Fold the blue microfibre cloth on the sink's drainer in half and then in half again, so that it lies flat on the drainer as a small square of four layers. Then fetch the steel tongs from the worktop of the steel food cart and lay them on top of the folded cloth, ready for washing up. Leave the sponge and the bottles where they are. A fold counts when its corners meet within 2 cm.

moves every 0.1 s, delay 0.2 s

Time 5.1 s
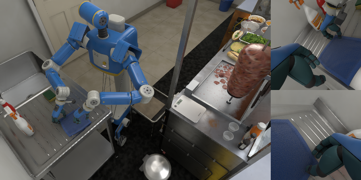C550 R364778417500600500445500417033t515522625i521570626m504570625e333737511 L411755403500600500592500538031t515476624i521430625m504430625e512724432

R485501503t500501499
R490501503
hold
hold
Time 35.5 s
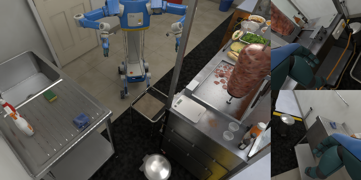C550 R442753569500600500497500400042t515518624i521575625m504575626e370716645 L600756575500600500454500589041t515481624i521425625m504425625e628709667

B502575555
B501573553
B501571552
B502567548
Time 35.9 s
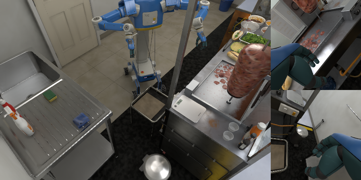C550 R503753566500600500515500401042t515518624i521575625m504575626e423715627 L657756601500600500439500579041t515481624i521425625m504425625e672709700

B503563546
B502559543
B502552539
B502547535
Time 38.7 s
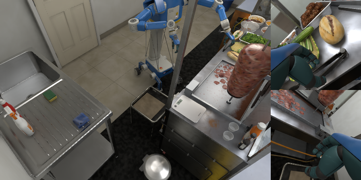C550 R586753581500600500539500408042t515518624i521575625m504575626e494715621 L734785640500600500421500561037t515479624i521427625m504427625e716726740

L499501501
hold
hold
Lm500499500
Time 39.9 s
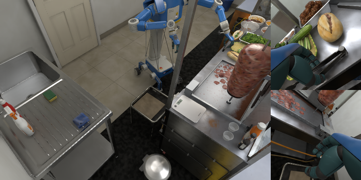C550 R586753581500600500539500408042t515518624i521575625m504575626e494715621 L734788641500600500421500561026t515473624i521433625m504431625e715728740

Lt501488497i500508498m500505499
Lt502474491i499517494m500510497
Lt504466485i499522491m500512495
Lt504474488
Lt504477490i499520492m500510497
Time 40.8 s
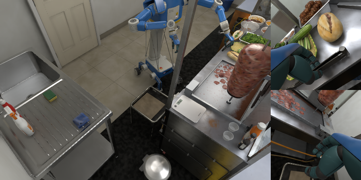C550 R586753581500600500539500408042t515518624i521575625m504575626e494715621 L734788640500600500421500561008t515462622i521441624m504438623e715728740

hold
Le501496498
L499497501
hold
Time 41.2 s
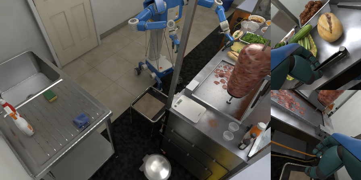C550 R586753581500600500539500408042t515518624i521575625m504575626e494715621 L734788640500600500421500561008t515463622i521441624m505439624e715728740

hold
L500498501
hold
L500497501
L499490501
L499481501
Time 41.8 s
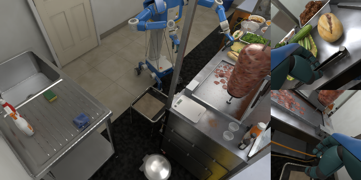C550 R586753581500600500539500408042t515518624i521575625m504575626e494715621 L734787640500600500421500561008t515463622i521441624m505439624e715727740

L499470501
L498462502t503480492i499516494m500508497
L492454505t504477490i499518492m500509496
L486452510t504473488i499520491m500510495
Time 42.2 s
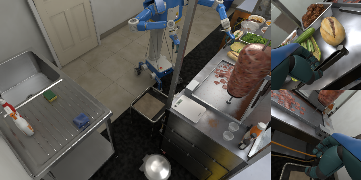C550 R586753581500600500539500408042t515518624i521575625m504575626e494715621 L734780641500600500421500561008t515463622i521441624m505439624e716724740

L481454514t505472487i498520491
L478461517501500500500
L479468516
L483474513t505471486i504521490m500507497
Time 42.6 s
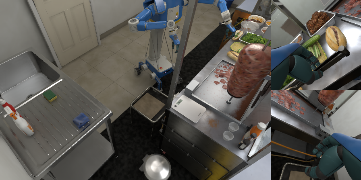C550 R586753581500600500539500408042t515518624i521575625m504575626e494715621 L727761645500600500421500561007t515463623i516442624m505442623e717715745

L490485508
L496493504t503471486m500505498
hold
hold
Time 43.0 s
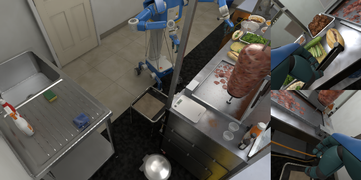C550 R586753581500600500539500408042t515518624i521575625m504575626e494715621 L723754649500600500421500561007t516464623i520442624m504442623e718711747

hold
hold
B500499500
B500495497
B499487490
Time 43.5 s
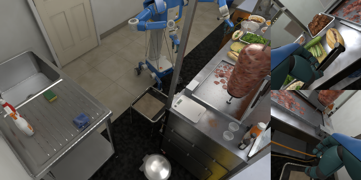C550 R586753581500600500539500408042t515518624i521575625m504575626e494715621 L723754649500600500421500561007t516464623i520442624m504442623e718711747

B498478482
B497469475
B497460469
Lt502471486i500521490 B496451463
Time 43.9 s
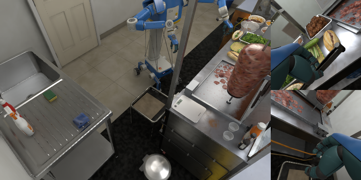C550 R577752579499600499536500407042t515518624i521575625m504575626e482715621 L716755642499600500423499564007t516464623i520442624m504441623e711711737

B495444456
L496497500500500499500 B494440452
B493435447
B492431445
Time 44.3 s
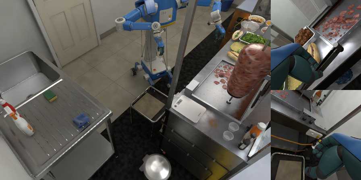C550 R546753571499600500527500404042t515518624i521575625m504575626e459715623 L690755621500600500429499571007t515463623i516442624m504442623e697712718

B492427442
B492427442
L498497501t503471486i504522490 B492427441
B492428442
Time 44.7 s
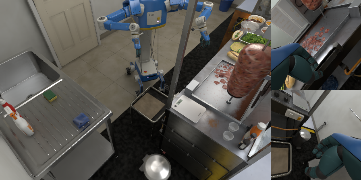C550 R496753567500600500511500401042t515518624i521575625m504575626e418715631 L646755593500600500441500581007t515463623i516442624m504442623e668711689

B492430444
B493434447
B494439451
B495445456
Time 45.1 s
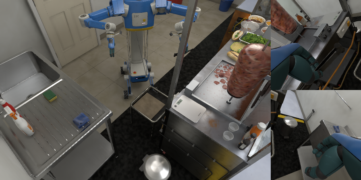C550 R442753570500600500495500400042t515518624i521575625m504575626e376715646 L594754571500600500455500590007t514463623i518442624m504441623e633711662

B495451461
B496458467
B497468474
B498476481
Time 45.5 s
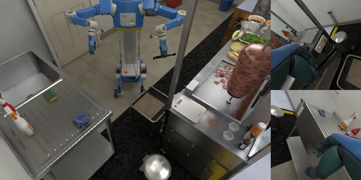C550 R396753580500600500481500402042t515518624i521575625m504575626e341716666 L548754560501600500469500595007t514463623i518442624m504441623e597711644

B499486488
Lt502471487m500506498 B501494495
B505498496
B512497493
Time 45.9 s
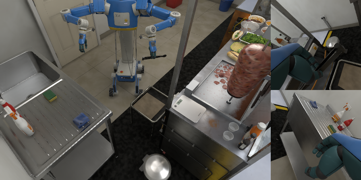C550 R382753585500600500476500403042t515518624i521575625m504575626e333716671 L532754558501600500473500596007t514463623i518442624m504441623e588711640

B521493488
B530489483
B537486478
B544484474
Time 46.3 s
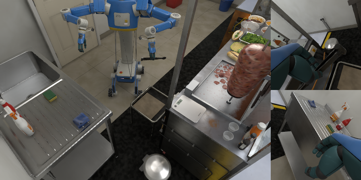C550 R380752583499600499474499403042t515518624i521575625m504575626e330716670 L529754553500600500475500597007t513463623i518442624m504441624e584711633

B551481470
B556479467
B561478463
B564477461
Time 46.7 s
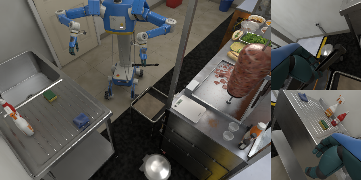C550 R362753573499600500467500406042t515518624i521575625m504575626e320715664 L509754532500600500482500598007t513463623i518442624m504441624e570712608

B567475459
B569473458
B570473458
B570473458
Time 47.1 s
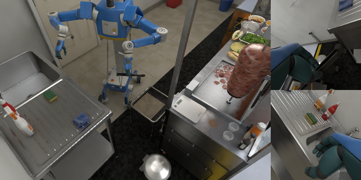C550 R336753560499600500457500410042t515518624i521575625m504575626e303715655 L477755503500600500493500600007t513463623i518442624m504441624e546711572

B569474458
B568475459
B563477462
B559478464
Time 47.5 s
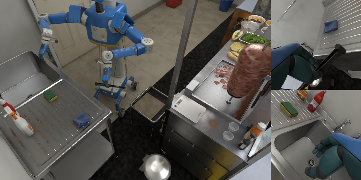C550 R300753548500600500445500416042t515518624i521575625m504575626e279715646 L433754473500600500507500600007t513463623i518442624m504441624e508711528

B555479467
B550481470
B543484474
B535487478
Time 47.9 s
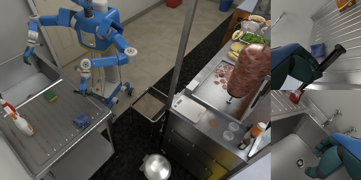C550 R277753543500600500438500422042t515518624i521575625m504575626e267715643 L402755456500600500515500599007t513463623i518442624m504441624e486711508

B528490483
B520493488
B512496493
hold
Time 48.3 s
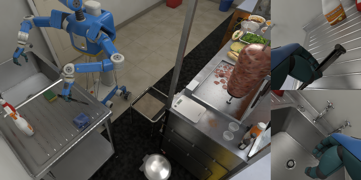C550 R258753541500600500433500426042t515518624i521575625m504575626e256715642 L378755446501600500522500598007t513463623i518442624m504441624e465711493

hold
hold
hold
hold
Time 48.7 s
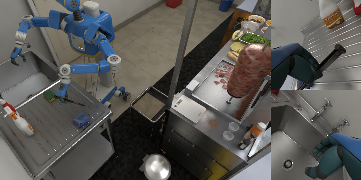C550 R256753541500600500432500427042t515518624i521575625m504575626e254715641 L374754444500600500523500597007t513463623i518442624m504441624e461711490

hold
hold
hold
L505498496500493499500
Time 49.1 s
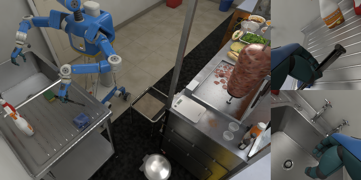C550 R256753541500600500432500427042t515518624i521575625m504575626e254715641 L374754444500600500523500597007t513463623i518442624m504441624e461711490

L509498489500486498500
L512498482501480498500
L515498479501476497500
L518498476501471496500
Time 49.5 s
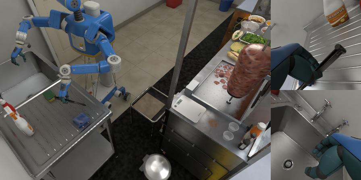C550 R256753541499600500432500427042t515518624i521575625m504575626e254715641 L376754442501600500514499599007t513463623i518442624m504441624e460712489

L520498473501468496500
L520498471501467496500
L521499471501466496500
L522499470501465495500
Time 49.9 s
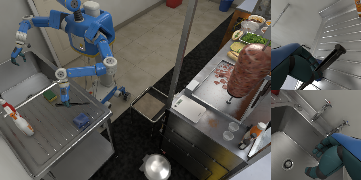C550 R256753541499600500432500427042t515518624i521575625m504575626e254715641 L382754433505600504477498597007t513463623i518442624m504441624e453713486

L522500470501465495500
L520507470501469496500e463500493
L517517472501475497500e464502495
L513527476500484498500
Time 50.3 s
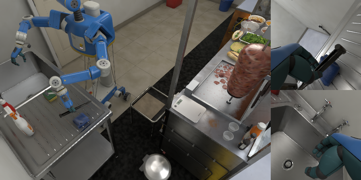C550 R256753541499600500432500427042t515518624i521575625m504575626e254715641 L391755419508599510431498572007t513463623i518442624m504441624e437714482

L508532482
L505531488499499499500
L503524492
L502516495
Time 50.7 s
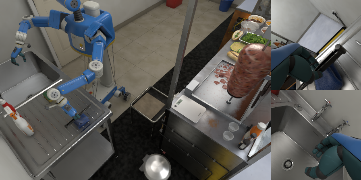C550 R256753541500600500432500427042t515518624i521575625m504575626e254715641 L396764411508599512418499557007t513463623i518442624m504441624e429717481

L502510497
L501504499t506468485i502522491m501510496
hold
hold
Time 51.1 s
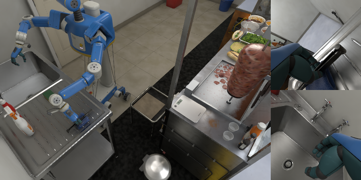C550 R256753541500600500432500427042t515518624i521575625m504575626e254715641 L396773408509599512418500558007t513463623i518442624m504441624e426720482

L501498501
Lt505468484i503524490m501510496
L501499501t504472487i504522491m500508497
Lt502489495i502508496m500499499
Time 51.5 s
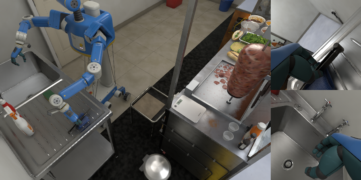C550 R256753541500600500432500427042t515518624i521575625m504575626e254715641 L396773408509599511418500558006t515463623i517441625m504441624e426721482

Lt500510500i501490499m500489500
Lt500518501i504485500m500486501
Lt499520501i502485500m500485501
Lt500513500i502491500m500491500
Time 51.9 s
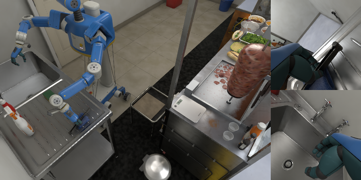C550 R256753541500600500432500427042t515518624i521575625m504575626e254715641 L396773408509599511418500558012t516465623i519438625m504438624e426721482

Lt500504500i501497500m500497500
Lt500499500i501501500m500501500
Lt500495500i500500501m500500501
Lt501491499i500502500m500501500
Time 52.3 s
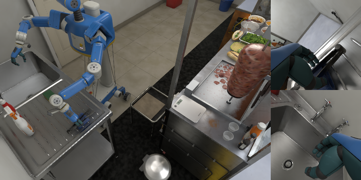C550 R256753541500600500432500427042t515518624i521575625m504575626e254715641 L396773408509599512418500558045t515484624i521424625m504423625e426721482

Lt501487498i500506499m500503499
Lt501488498i500507499m500504499
Lt500494500i500504500
Lt499511502i500496501m500499501
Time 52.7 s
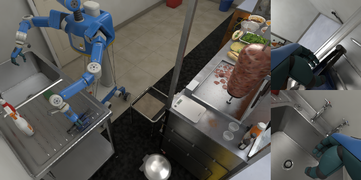C550 R256753541500600500432500427042t515518624i521575625m504575626e254715641 L396773408509599512418500558034t516475623i521426625m504425625e426721482

Lt499514502i500495501
L501498501
L501493501t500504500i500499500m500499500
L501486501t500499500
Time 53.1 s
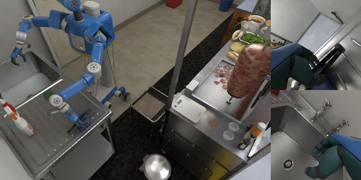C550 R256753541500600500432500427042t515518624i521575625m504575626e254715641 L396773408509599512418500558037t515478624i521426625m504426625e426721482

L500478501t500499500
L499471503500500501500t500499500
L495466508499502502500
L490463515498505502500
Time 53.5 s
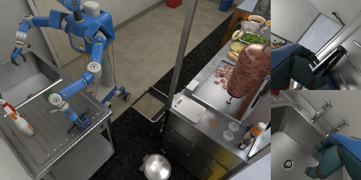C550 R256753541500600500432500427042t515518624i521575625m504575626e254715641 L396769408509599512418500558041t515482625i521425625m504425625e426719482

L482466524497509503500e518488500
L476471531496511504500
L474476533495512505500
L475479531496511504500e511493501
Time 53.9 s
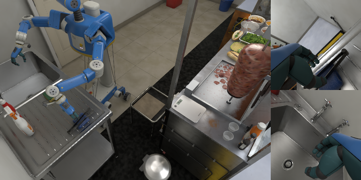C550 R256753541500600500432500427042t515518624i521575625m504575626e254715641 L392756412506599508422500563041t515481625i521425625m504425625e432714481

L479482526497509504500e507487500
L483486521498507503500e505484500
L491491513498505502500e503491500
L496495506e501495500
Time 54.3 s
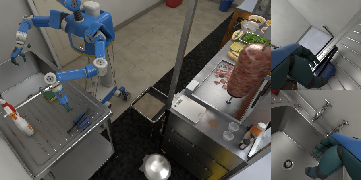C550 R256753541500600500432500427042t515518624i521575625m504575626e254715641 L382748424502600502433500574041t515481625i521425625m504425625e438711482

hold
hold
hold
hold
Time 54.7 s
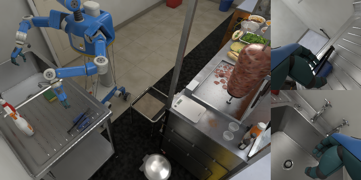C550 R256753541500600500432500427042t515518624i521575625m504575626e254715641 L379746427500600500436500577041t515481625i521425625m504425625e439708482

hold
hold
hold
hold
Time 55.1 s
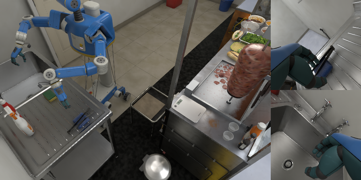C550 R256753541500600500432500427042t515518624i521575625m504575626e254715641 L379746427500600500436500577041t515481625i521425625m504425625e439708482

hold
hold
hold
hold
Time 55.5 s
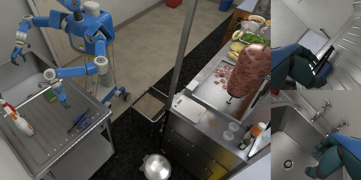C550 R256753541500600500432500427042t515518624i521575625m504575626e254715641 L379746427500600500436500577041t515481625i521425625m504425625e439708482

done
